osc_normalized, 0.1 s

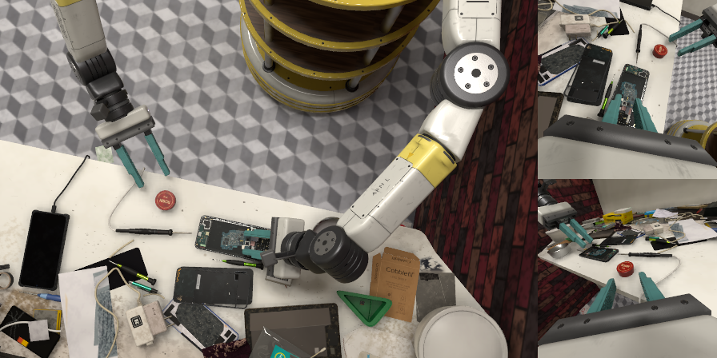R 708 -309 23, 72 55 -41, 61 -79 0, 50. L 805 -66 49, 7 -58 -81, -99 -12 0, 27. Camera 778 -36 1047, -11 -2 -99, -21 98 0

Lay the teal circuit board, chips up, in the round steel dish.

[0.000, 0.000, 0.000, 0.000, 0.000, 0.000, 0.09, 0.000, 0.000, 0.000, 0.000, 0.000, 0.000, 0.51]
